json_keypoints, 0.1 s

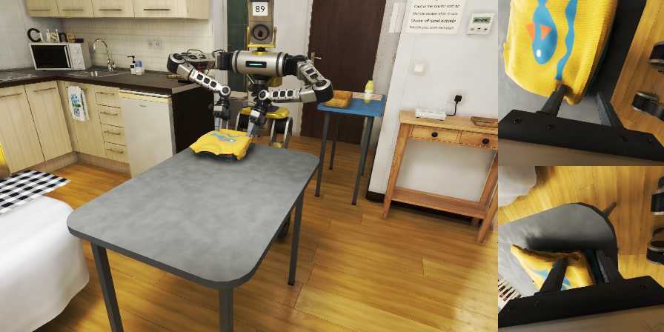R 340 -102 55, 44 7 -90, -90 4 -44, 57. L 343 72 54, 43 -20 -88, -90 -2 -44, 57. Base. Camera 1694 619 545, -84 -34 -41, -39 92 2
{"right": {"points": [287.7, -110.4, 162.3, 374.9, -103.4, 71.5, 305.7, -100.1, 38.0]}, "left": {"points": [291.5, 95.7, 159.8, 308.6, 71.6, 37.3, 377.5, 72.9, 70.7]}, "base": [0.0, 0.0, 0.000]}

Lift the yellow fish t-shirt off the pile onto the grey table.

{"right": {"points": [289.2, -110.6, 159.9, 376.3, -103.5, 69.1, 307.1, -100.2, 35.6]}, "left": {"points": [293.8, 96.5, 157.8, 310.9, 72.4, 35.3, 379.8, 73.7, 68.6]}}
